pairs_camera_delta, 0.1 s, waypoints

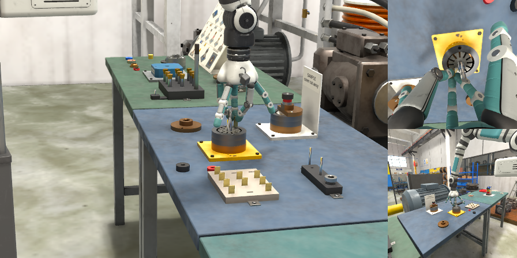R 110 -34 1678, -2 96 29, -67 -23 70, 3, tips 0 -8 146, 102 -33 138, 7 8 147, -7 8 147, -101 -33 138. Base. Camera 542, 2 -96 -29

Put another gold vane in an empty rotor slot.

position x=+1 y=+4 z=+1 rotation rx=+0.3 ry=+0.2 rz=-0.1 grip=-3 thumb thumb_x=+0 thumb_y=+3 thumb_z=-2 index index_x=+0 index_y=+0 index_z=-1 middle middle_x=-3 middle_y=-3 middle_z=-2 ring ring_x=+3 ring_y=-3 ring_z=-2 little little_x=+0 little_y=+0 little_z=+0 | base forward=+1 left=+0 turn_left=+0.0
